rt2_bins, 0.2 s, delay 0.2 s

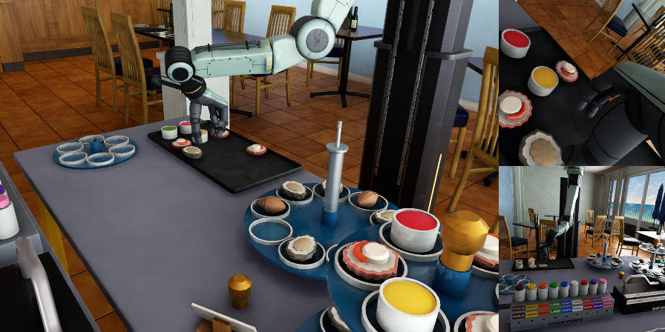R 435 -294 65, 0 0 -100, -95 -33 0, 58, tips 20 18 149, 31 94 150, 8 95 150, -13 48 79. Base. Camera 1037 721 517, -54 -73 -43, -81 59 1

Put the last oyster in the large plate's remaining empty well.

0 140 126 133 128 128 130 106 128 126 128 128 130 128 128 130 128 128 128 128 128 128 128
